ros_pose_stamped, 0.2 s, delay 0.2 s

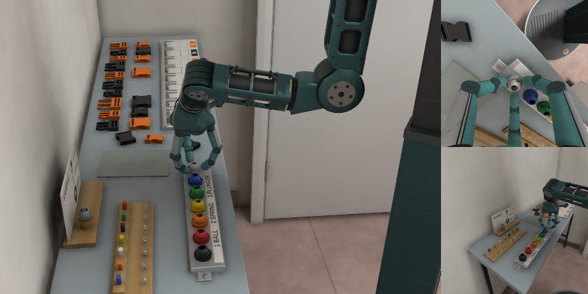R 375 69 36, 0 0 -100, -72 69 0, 34, tips 0 -25 152, 22 12 152, -22 13 152. Base. Camera -186 1033 738, 39 -77 -51, -89 -46 0
pose: {position: {x: 0.3750, y: 0.0690, z: 0.0357}, orientation: {x: 0.394, y: -0.919, z: 0.000, w: 0.002}}
gripper: {position: 0.0337}
thumb: {thumb_x: 0.0000, thumb_y: -0.0254, thumb_z: 0.1522}
index: {index_x: 0.0216, index_y: 0.0125, index_z: 0.1521}
middle: {middle_x: -0.0218, middle_y: 0.0126, middle_z: 0.1524}
base: {forward: 0.0000, left: 0.0000, turn_left: 0.000}

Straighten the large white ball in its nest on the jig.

pose: {position: {x: 0.3747, y: 0.0690, z: 0.0356}, orientation: {x: 0.394, y: -0.919, z: 0.000, w: 0.002}}
gripper: {position: 0.0250}
thumb: {thumb_x: 0.0000, thumb_y: -0.0214, thumb_z: 0.1523}
index: {index_x: 0.0177, index_y: 0.0105, index_z: 0.1521}
middle: {middle_x: -0.0178, middle_y: 0.0106, middle_z: 0.1524}
base: {forward: -0.0003, left: 0.0000, turn_left: 0.000}
